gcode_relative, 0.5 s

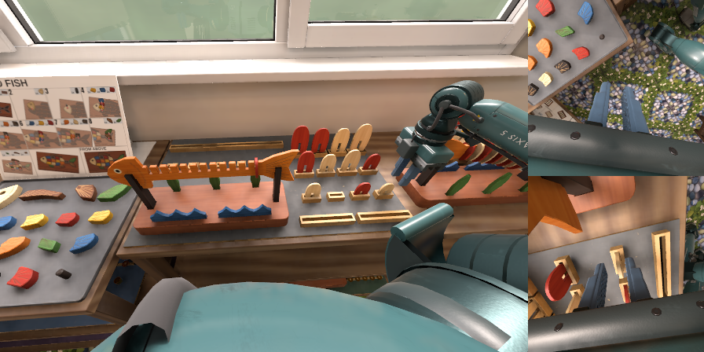R 287 -516 807, 0 0 -100, -94 35 0, 25. L 343 310 990, 1 1 -100, -92 -39 -1, 17. Base. Head -24 45. Camera 104 -33 1173, 65 -29 -71, -41 -91 0

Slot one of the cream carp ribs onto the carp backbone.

T1 G91 G1 X-0.4 Y1.7 Z-15.8 A-0.1 B0.3 C-0.2 S25.5
